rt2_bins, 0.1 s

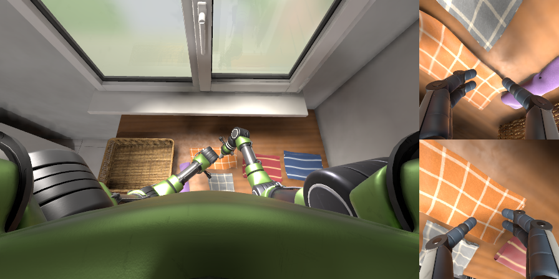R 371 -108 72, 3 -2 -100, 61 -79 4, 44, tips 0 -31 145, 12 30 146, -12 30 146. L 276 47 72, 13 -5 -99, -61 79 -11, 44, tips 0 31 145, 12 -30 146, -12 -30 146. Base. Head 0 69. Camera 88 0 1054, 36 0 -93, 0 -100 0

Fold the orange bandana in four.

0 132 134 127 128 129 116 165 128 128 128 128 128 128 128 128 128 130 123 127 130 128 116 164 128 128 128 128 128 128 128 128 128 128 128 128 128 128
